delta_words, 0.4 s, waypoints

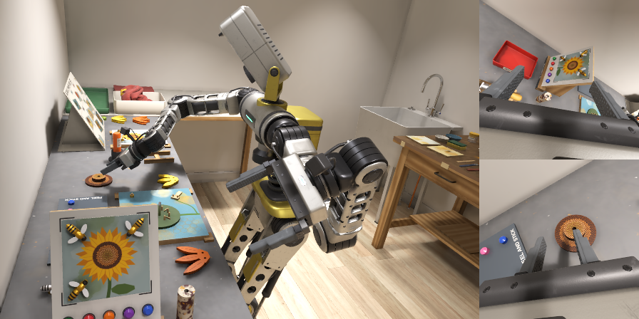R -412 585 1154, -80 60 2, 3 1 100, 46. L 45 309 494, -85 51 -12, -36 -41 84, 110. Base. Camera 660, 5 39 92, 99 -12 0

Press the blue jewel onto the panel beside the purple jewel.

R left 42 down 16 near 145 ccw 22 tipleft 1 B500500500
